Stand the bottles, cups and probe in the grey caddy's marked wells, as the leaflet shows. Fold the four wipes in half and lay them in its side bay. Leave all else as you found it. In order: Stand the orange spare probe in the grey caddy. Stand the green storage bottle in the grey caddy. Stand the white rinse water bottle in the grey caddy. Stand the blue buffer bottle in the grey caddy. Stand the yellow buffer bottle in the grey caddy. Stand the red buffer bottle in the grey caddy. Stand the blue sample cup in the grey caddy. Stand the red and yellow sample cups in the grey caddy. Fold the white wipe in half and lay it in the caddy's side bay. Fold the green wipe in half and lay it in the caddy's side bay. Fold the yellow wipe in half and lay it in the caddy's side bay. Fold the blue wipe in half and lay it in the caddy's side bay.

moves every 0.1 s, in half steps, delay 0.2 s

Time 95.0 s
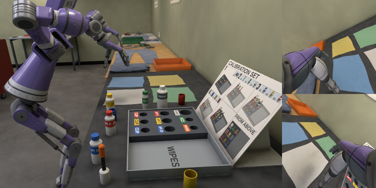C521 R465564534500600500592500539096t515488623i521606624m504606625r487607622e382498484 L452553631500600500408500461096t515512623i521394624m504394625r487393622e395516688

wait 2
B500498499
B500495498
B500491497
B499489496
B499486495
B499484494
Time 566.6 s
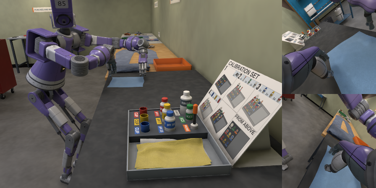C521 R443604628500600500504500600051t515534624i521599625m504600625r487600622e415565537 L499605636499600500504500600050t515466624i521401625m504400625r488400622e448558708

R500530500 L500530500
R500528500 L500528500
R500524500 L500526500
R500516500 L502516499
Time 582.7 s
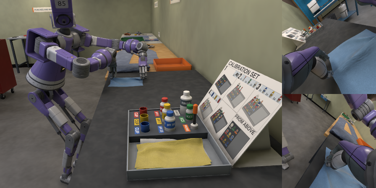C521 R443609631500600500496500600000t514543624i522549625m507554627r487547621e416569541 L499609634500600500496500600051t514466624i521400626m504400625r488400622e447561707

L491512519e492496516
L491512522
L491514522
L491514519
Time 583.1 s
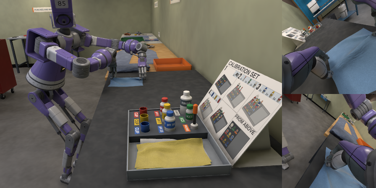C521 R443609631500600500496500600000t514543624i522549625m507554627r487547621e416569541 L498611637500600500496500600051t514466624i521400626m504400625r488400622e446561710

L495512514
L498510507
L498512501
L500510500
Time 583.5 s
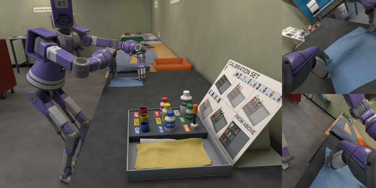C521 R443609631500600500496500600000t514543624i522549625m507554627r487547621e416569541 L497614640500600500496500600051t514466624i521400626m504400625r488400622e444561713

L500508500
L500506500
L500506500
hold
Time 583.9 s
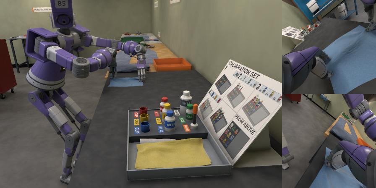C521 R443609631500600500496500600000t514543624i522549625m507554627r487547621e416569541 L496616641500600500496500600051t514466624i521400626m504400625r488400622e444562713

hold
L500504500
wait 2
Lt498517500
Lt495533500
Lt496531500
hold
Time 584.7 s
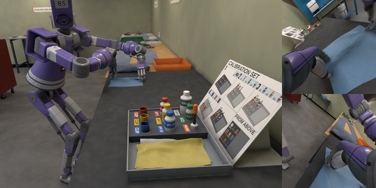C521 R443609631500600500496500600000t514543624i522549625m507554627r487547621e416569541 L496616640500600500496500600053t514468624i521400626m504400625r488400622e443562713

hold
hold
hold
L501502502503500500500
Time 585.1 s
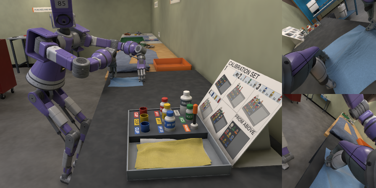C521 R443609631500600500496500600000t514543624i522549625m507554627r487547621e416569541 L496616640500600499496501600083t510498624i521400626m504400625r488400622e443563713

hold
hold
L500500500
L500496500
L500492500
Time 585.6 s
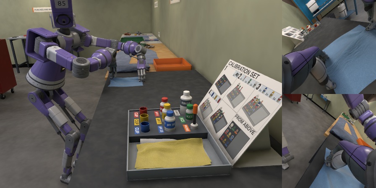C521 R443609631500600500496500600000t514543624i522549625m507554627r487547621e416569541 L496616641500600500496500600084t510499624i521400626m504399625r488400622e444562713

L500490500
L500490500
L500492500
hold
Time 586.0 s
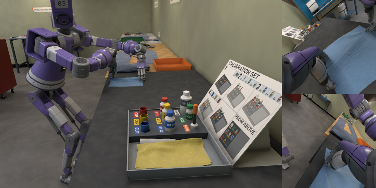C521 R443609631500600500496500600000t514543624i522549625m507554627r487547621e416569541 L496614641500600500496500600084t510499624i521400626m504400625r488400622e444562713

hold
hold
Lt503484501
Lt505468501
Lt504470500
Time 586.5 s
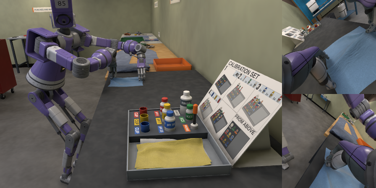C521 R443609631500600500496500600000t514543624i522549625m507554627r487547621e416569541 L496614641500600501496499600084t510499624i521400626m504400625r488400622e444562713

hold
hold
hold
hold
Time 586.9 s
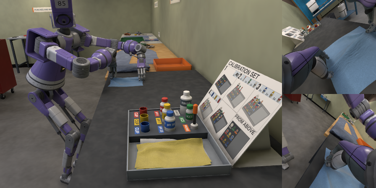C521 R443609631500600500496500600000t514543624i522549625m507554627r487547621e416569541 L496614641500600501496499600052t515467624i521400626m504400625r488400622e444562713

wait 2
L496500498
L490500497497500500500
L486502495
L486502495
L486502495498500501500
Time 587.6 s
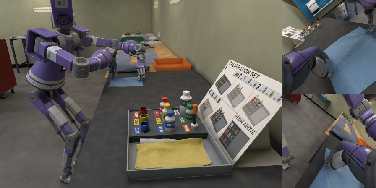C521 R443609631500600500496500600000t514543624i522549625m507554627r487547621e416569541 L496614640500600500496500600051t515466624i521400626m504400625r488400622e443562713

L488504497
L493506498
L496506498
L499508498
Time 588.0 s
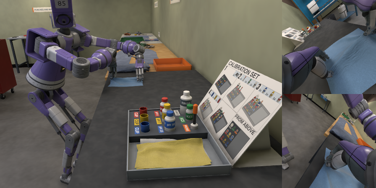C521 R443609631500600500496500600000t514543624i522549625m507554627r487547621e416569541 L493614639500600499496501600051t515466624i521400626m504400625r488400622e442562715

L500508500
L500506500499500498500
L500504500
hold
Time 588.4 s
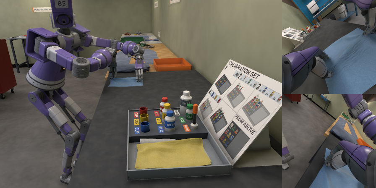C521 R443609631500600500496500600000t514543624i522549625m507554627r487547621e416569541 L492616639500600499496501600051t515466624i521400626m504400625r488400622e442563715

L500504500t502496499
Lt503493497
L500504500t503494497
Lt503495497
Lt500501501
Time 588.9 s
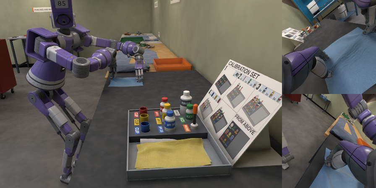C521 R443609631500600500496500600000t514543624i522549625m507554627r487547621e416569541 L492616639500600498496502600049t516464623i521400626m504400625r488400622e442563715

Lt498505503
Lt497506503
hold
Lt498505501
Li500504501m500513500r500512500
Lt498505500i500515502m500517500r499518501
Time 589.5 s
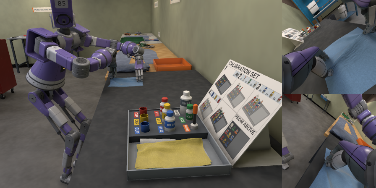C521 R443609631500600500496500600000t514543624i522549625m507554627r487547621e416569541 L492616639500600498496502600048t516463623i521400626m504400625r488400622e442563715

Lt499503499m500516500r499518501
Li500512501m500514500r500515499
Lt500499500i500510500m500512500
Lt499500502
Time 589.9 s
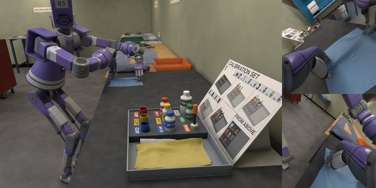C521 R443609631500600500496500600000t514544624i522549625m507554627r487547621e416569541 L492616638500600498496502600038t515466623i521411627m504416626r487418623e442563715

Li500509500
Li500508499
Li500508499
Lt500501500i500507499
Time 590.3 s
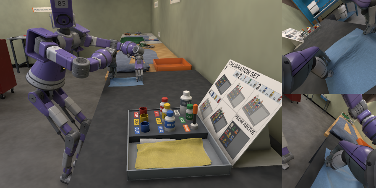C521 R443609631500600500496500600000t514544624i522549625m507554627r487547621e416569541 L492616638500600497496503600029t515465624i521417627m504426626r488425621e442563715

Lt500500499i500506499
hold
Lt500501500
hold
Lt500501501
Li500505500m500505500r500505500
Li500509501m500510501r499510501
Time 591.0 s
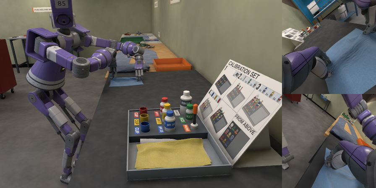C521 R443609631500600500496500600000t514543624i522549625m507554627r487547621e416569541 L492616639500600498496502600025t515465623i521423626m504426625r488425621e442563715

Lt499503501i500509500m500510500r499510501
Li500511499m500511499r500510500
Lt500501501i500510499
hold
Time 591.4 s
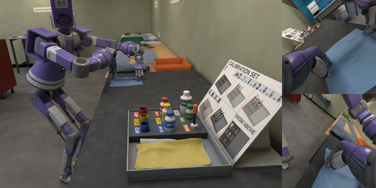C521 R443609631500600500496500600000t514543624i522549625m507554627r487547621e416569541 L492616638500600498496502600019t515466624i521430627m504432627r487434622e442563715

Lt500501500
Lt499503500
Lt499504499
Lt499503500
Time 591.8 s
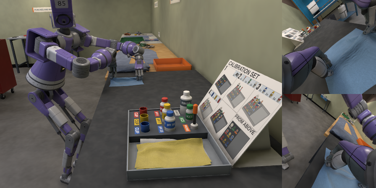C521 R443609631500600500496500600000t514544624i522549625m507554627r487547621e416569541 L492616639500600498496502600009t515464624i521440626m504441625r487440622e442563715

Lt500501500
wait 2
Lt501496500i500506499m500504500r500505500
hold
Li499507499m500505500r500505500
Lt500496500i499505500m500501500r500505500
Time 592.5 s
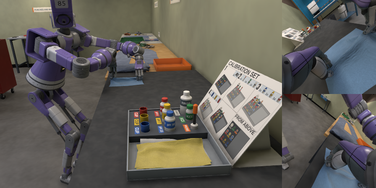C521 R443609631500600500496500600000t514544624i522549625m507554627r487547621e416569541 L492616639500600498496502600010t514466624i522441626m504441625r487441622e442563715

Lr500505500
Lt500496500i500505500r500506500
Lt500495500i500506499r500505500
Lt500494500
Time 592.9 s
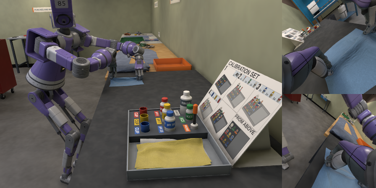C521 R443609631500600500496500600000t514543624i522549625m507554627r487547621e416569541 L492616639500600498496502600004t515463624i521447626m504442626r487448622e442563715

Lt501491498i500507498m500504499
Lt503474489i498517493m501509496
Lt505461478i497526487m501513494
Lt506457474i495528485m501513494
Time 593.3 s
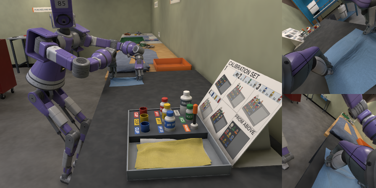C521 R443609631500600500496500600000t514543624i522549625m507554627r487547621e416569541 L492616639500600498496502600002t515462626i521448626m504443626r487452622e442563715

hold
hold
hold
R500498500 L503502500i496528485
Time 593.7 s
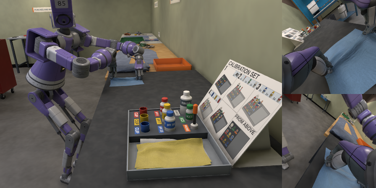C521 R443609631500600500496500600000t514543624i522549625m507554627r487547622e416569541 L492616639500600498496502600000t513458624i522449626m504447624r487452622e442563715

R500496500 L502498499
R500492500 L502494499
R500492500 L502492499
R500492500 L501490502
R500494500 L501490502
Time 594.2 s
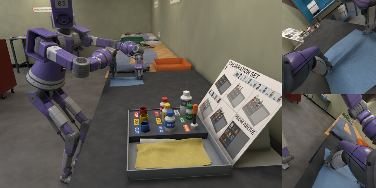C521 R444608631500600500496500600000t514543624i522549625m507554627r487547622e416568541 L492615639500600498496502600000t513458624i522449626m504447624r487453622e442563715

R498494501 L502488499
R498492501 L502488499
R500490500 L502482499
R500486500 L500478500501498502500
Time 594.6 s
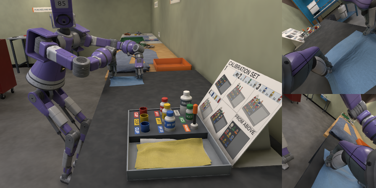C521 R444607631500600500496500600000t514543624i522549625m507554627r487547622e416567541 L492613639500600498496502600000t513457624i522449626m504447624r487453622e442562715

R498484501500498500500 L500474497
R498482501 L500474497503498500500
R501482502e507484500 L502474499e504482502
R501482502 L502474499500498500500
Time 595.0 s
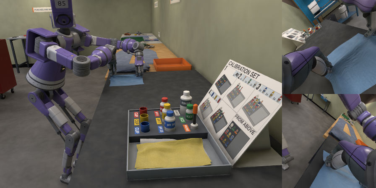C521 R443604631500600500495500600000t514543624i522549625m507554627r487547622e417566541 L492608638500600499495501600000t513457624i522449626m504447624r487453622e442560715

R498482501500498500500 L502474499500498500500
R500482500 L502474499
R500482500500498500500 L502474499501498502500
R501482502500498500500 L499476498
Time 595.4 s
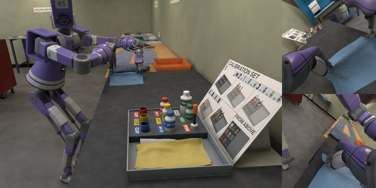C521 R443600631500600500494500600000t514543624i522549625m507554627r487547622e418564541 L493603638500600500494500600000t513457624i522449626m504447624r487453622e443558715

R498486501 L499480498500498500500
R500492500 L500484500
R500496500 L502490499
L502494499
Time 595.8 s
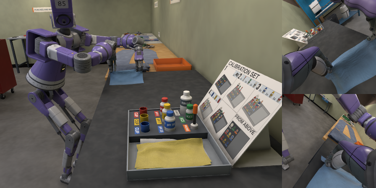C521 R443597631500600500493500600000t514544624i522549625m507554627r487547621e419562541 L493599638499600500493500600000t513457624i522449626m504447624r487453622e444556715

R500498500
hold
hold
hold
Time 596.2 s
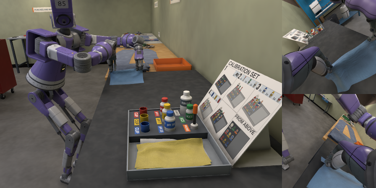C521 R443597631500600500493500600000t514544624i522549625m507554627r487547621e419561541 L493597638500600500493500600000t513457624i522449626m504447624r487453622e444555715

R500492500 L500492500
R500484500 L500482500
R500472500 L502470499
R500466500 L502466496
R500464500 L502462496
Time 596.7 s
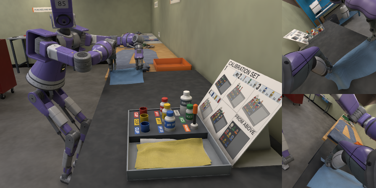C521 R444594631500600500493500600000t514544624i522549625m507554627r487547621e419561541 L493595638500600500492500600000t513457624i522449626m504447624r487453622e444555715

R502464499 L502462496
R502462499 L500462497
R500462497 L501462494
R502462496 L501460492
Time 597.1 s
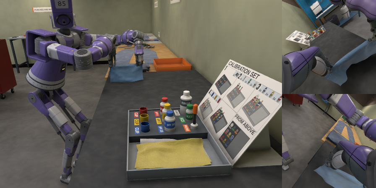C521 R444587631500600500493500600000t514544624i522549625m507554627r487547621e420557542 L493587637500600500492500600000t513457624i522449626m504447624r487453622e445552714

R502466493 L504462489
R504464489e501474494 L506462488e513478483
R507460485 L507462482
R510458480 L508458477502500499500
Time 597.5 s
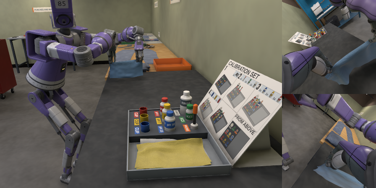C521 R444579630500600500493500600000t514544624i522549625m507554627r487547621e421553542 L494579635500600500492500600000t513457624i522449626m504447624r487453622e447550712

R511456477 L511456472
R513454473 L512454469500502500500
R511456472500502500500 L512456469500502500500
R511456472 L512456469
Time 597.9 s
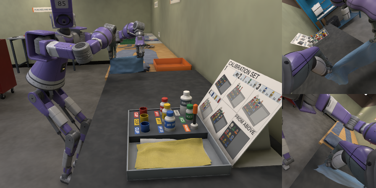C521 R446572627500600500493500600000t514544624i522549625m507554627r487547621e421548540 L495572631500600500492500600000t513457624i522449626m504447624r487453622e450546707

R511456474 L512456469
R513454473 L512456469
R513456473 L513456471
R513456473500502500500 L513456471500502500500
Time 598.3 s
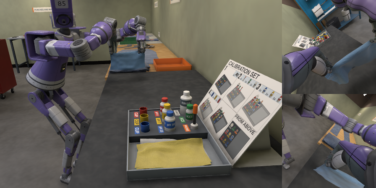C521 R449561621500600500494500600000t514544624i522549625m507554627r487547621e420544539 L498561624500600500493500600000t513457624i522449626m504447624r487453622e454541699

R513456473e494472492 L512454469
R511456472e495468494 L511456467e507464455
R509458476 L510458470500500497500
R507468482 L509468478
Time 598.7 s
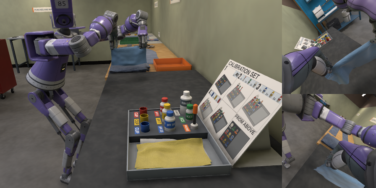C521 R451552615500600500495500600000t514544624i522549625m507554627r487547621e419539537 L500552618499600500494500600000t513457624i522449626m504447624r487453622e456536691

R504482489 L506482488
R504492495 L504490495
R502494499 L502494496
R500498500
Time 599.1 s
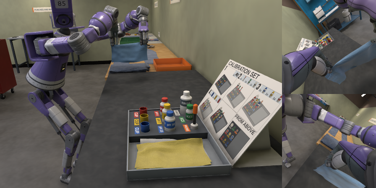C521 R453547612500600500495500600000t514544624i522549625m507554627r487547621e418535537 L502547614500600501494499600000t513457624i522449626m504447624r487453622e457531684

hold
R502500499 L500500500
hold
hold
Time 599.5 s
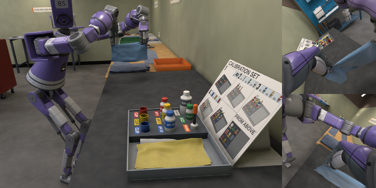C521 R453546611500600500495500600000t514544624i522549625m507554627r487547621e418534537 L502546614500600501494499600000t513457624i522449626m504447624r487453622e457530684

hold
hold
hold
hold
B500499500
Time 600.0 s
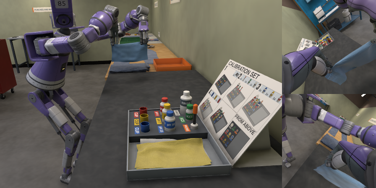C521 R453546611500600500495500600000t514544624i522549625m507554627r487547621e419534537 L502546614501600501494499600000t513457624i522449626m504447624r487453622e457530684

B501498500
B503496500
B504494500
B505491500
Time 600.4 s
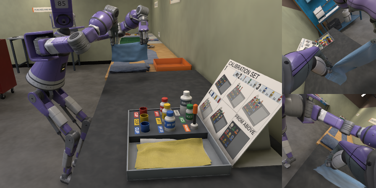C521 R453546611500600500495500600000t514544624i522549625m507554627r487547621e418534537 L502546613501600501494500600000t513457624i522449626m504447624r487453622e457530683

R499500498 B505489500
B506488500
B507487500
B509484500
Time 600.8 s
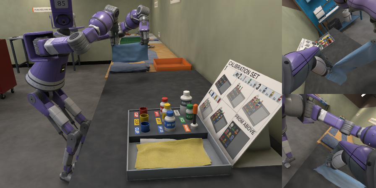C521 R454546607500600500495500600000t514544624i522549625m507554627r487547621e419534533 L503546609500600501494500600000t513457624i522449626m504447624r487453622e458530680

B510482500
B511480500
B511479500
B512478500
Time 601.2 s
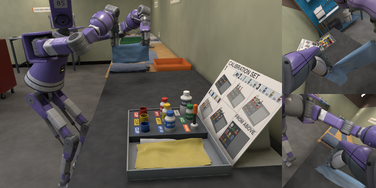C521 R455546601500600500495500600000t514544624i522549625m507554627r487547621e421534526 L504546603500600500494500600000t513457624i522449626m504447624r487453622e459530673

B513476500
B514474500
B515473500
B516471500
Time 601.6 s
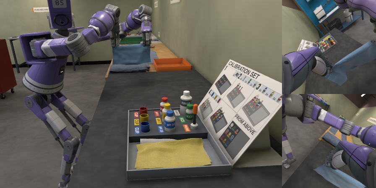C521 R457546589500600500495500600000t514544624i522549625m507554627r487547621e423534516 L507546591501600500494500600000t513457624i522449626m504447624r487453622e461530663

B517469500
B517469500
B518467500
B518466500
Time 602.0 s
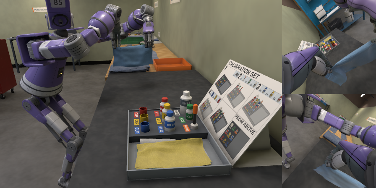C521 R460546575500600500495500600000t514544624i522549625m507554627r487547621e425534503 L509546578500600501494500600000t513457624i522449626m504447624r487453622e464530650

B519464500
B519464500
B520463500
B521461500
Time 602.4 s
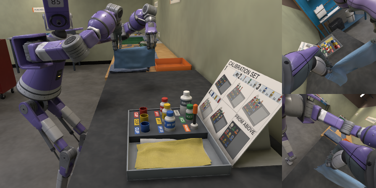C521 R463546559500600500495500600000t514544624i522549625m507554627r487547621e428534487 L512546562500600501494499600000t513457624i522449626m504447624r487453622e467530634

B522461500
B522460500
B522459500
B522459500
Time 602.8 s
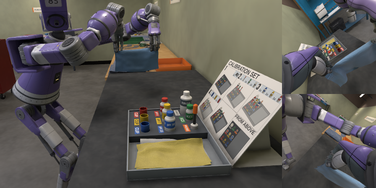C521 R467546542500600500495500600000t514544624i522549625m507554627r487547621e432534470 L516546544501600501494499600000t513457624i522449626m504447624r487453622e470530617

B523458500
B523458500
B523457500
B523457500
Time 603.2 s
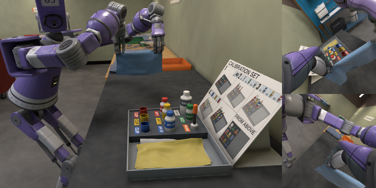C521 R470546523500600500495500600000t514544624i522549625m507554627r487547621e436534451 L520546525501600500494500600000t513457624i522449626m504447624r487453622e474530598

B524456500
B524457500
B524457500
B524455500
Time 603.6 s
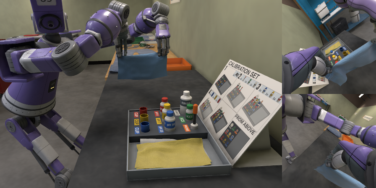C521 R474546503500600500495500600000t514544624i522549625m507554627r487547621e440534432 L524546505501600501494499600000t513457624i522449626m504447624r487453622e478530578

B524455500
B523457500
B523458500
B523458500
